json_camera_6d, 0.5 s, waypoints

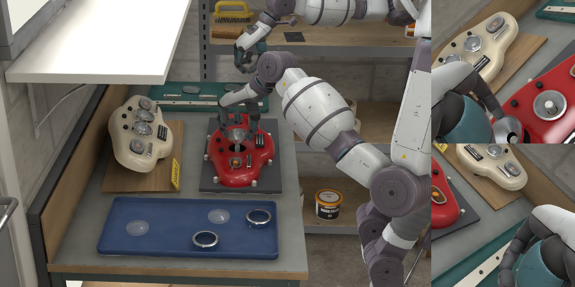R 113 -238 2124, 1 88 48, -93 18 -32, 0, tips 24 48 133, 28 65 136, 9 54 86. L 61 -29 1789, 1 88 48, 94 15 -30, 31, tips 22 -22 153, 22 -93 154, 9 -56 79. Base. Camera 925, -1 -88 -48
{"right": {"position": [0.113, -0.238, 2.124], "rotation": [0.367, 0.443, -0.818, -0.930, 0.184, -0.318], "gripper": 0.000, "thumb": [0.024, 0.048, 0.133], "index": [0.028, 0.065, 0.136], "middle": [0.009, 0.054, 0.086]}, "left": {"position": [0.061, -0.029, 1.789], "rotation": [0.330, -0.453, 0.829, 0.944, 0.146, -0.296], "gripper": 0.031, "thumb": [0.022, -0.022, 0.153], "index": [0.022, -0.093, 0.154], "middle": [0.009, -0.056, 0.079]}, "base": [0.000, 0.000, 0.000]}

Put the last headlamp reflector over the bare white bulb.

{"right": {"position": [0.114, -0.238, 2.124], "rotation": [0.367, 0.442, -0.818, -0.930, 0.184, -0.317], "gripper": 0.000, "thumb": [0.025, 0.050, 0.132], "index": [0.028, 0.063, 0.134], "middle": [0.008, 0.054, 0.086]}, "left": {"position": [0.061, -0.026, 1.790], "rotation": [0.321, -0.452, 0.832, 0.947, 0.149, -0.285], "gripper": 0.016, "thumb": [0.022, -0.029, 0.152], "index": [0.023, -0.086, 0.153], "middle": [0.009, -0.055, 0.080]}, "base": [0.000, 0.000, 0.000]}
